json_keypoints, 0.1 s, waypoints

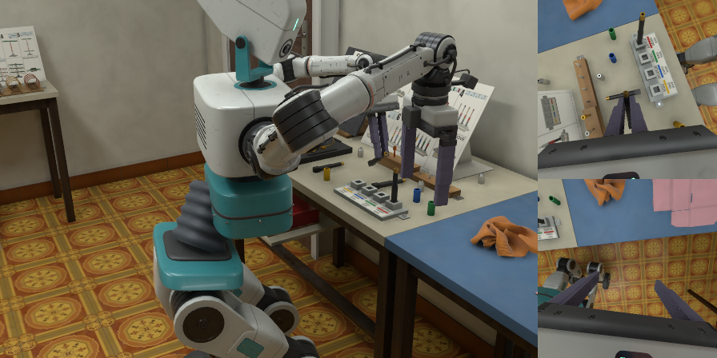R 306 -405 242, 0 0 -100, 0 -100 0, 128. L 469 143 95, 4 -35 -94, -100 -9 -1, 12. Base. Camera -241 -1393 718, 22 90 -39, 97 -24 -2
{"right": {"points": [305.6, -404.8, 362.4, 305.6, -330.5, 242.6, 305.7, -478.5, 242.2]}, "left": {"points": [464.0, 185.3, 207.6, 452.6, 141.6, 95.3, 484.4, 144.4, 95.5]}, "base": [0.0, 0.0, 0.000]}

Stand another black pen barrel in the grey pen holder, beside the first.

{"right": {"points": [306.8, -404.2, 362.4, 306.7, -330.1, 242.4, 306.9, -478.1, 242.3]}, "left": {"points": [418.2, 161.2, 194.5, 425.4, 67.0, 119.9, 445.1, 70.6, 119.9]}, "base": [-0.1, 0.0, 0.000]}
